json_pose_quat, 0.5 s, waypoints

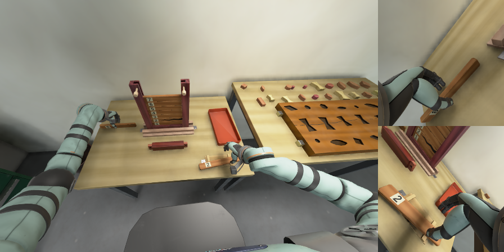R 366 -228 800, 0 0 -100, 99 11 0, 49, tips 13 8 104, 18 70 105, 4 70 106. L 640 351 760, -6 5 -100, -100 7 7, 30, tips 13 -18 105, 18 -61 106, 3 -60 105. Base. Camera 147 -9 1345, 60 -8 -80, -11 -99 2
{"right": {"position": [0.366, -0.228, 0.800], "rotation": [0.001, -0.666, -0.746, 0.001], "gripper": 0.049, "thumb": [0.013, 0.008, 0.104], "index": [0.018, 0.070, 0.105], "middle": [0.004, 0.070, 0.106]}, "left": {"position": [0.640, 0.351, 0.760], "rotation": [0.005, 0.682, -0.730, -0.041], "gripper": 0.030, "thumb": [0.013, -0.018, 0.105], "index": [0.018, -0.061, 0.106], "middle": [0.003, -0.060, 0.105]}, "base": [0.000, 0.000, 0.000]}

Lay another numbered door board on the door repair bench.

{"right": {"position": [0.365, -0.228, 0.800], "rotation": [0.001, -0.666, -0.746, 0.000], "gripper": 0.048, "thumb": [0.012, 0.008, 0.104]}, "left": {"position": [0.527, 0.234, 0.864], "rotation": [0.007, 0.683, -0.730, -0.033], "gripper": 0.031, "thumb": [0.014, -0.018, 0.105], "index": [0.018, -0.060, 0.105]}}
